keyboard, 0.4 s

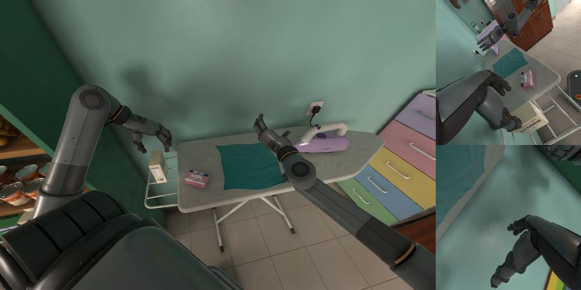R 218 349 465, 40 1 92, -91 -15 39, 96, tips 17 -13 122, 29 106 123, 6 107 125, -18 107 121. L -229 375 377, 0 100 0, -98 0 -19, 64, tips 17 -6 124, 27 -87 125, 6 -87 125, -16 -87 121. Camera 1407, 0 69 73, 100 0 0

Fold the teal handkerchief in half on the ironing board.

R> d27 f31 s19 k3 e8 j23
